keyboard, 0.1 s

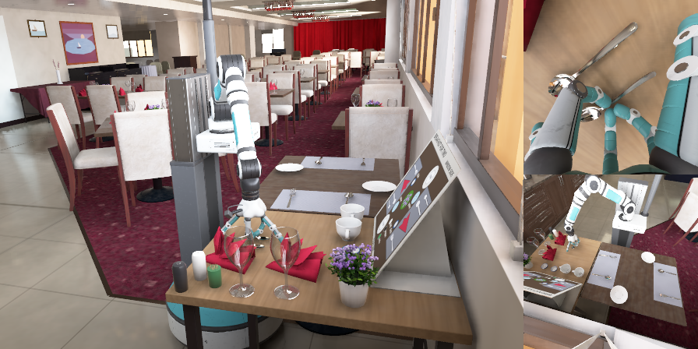R -59 650 1336, 0 100 0, 24 0 97, 9, tips 0 -13 133, 113 -37 129, 7 10 133, -7 10 133, -113 -36 129. Base. Camera 659, -1 30 95, 100 4 0

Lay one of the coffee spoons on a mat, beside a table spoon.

> x9 thumb 0 1 0 middle -1 -1 0 ring 1 -2 0
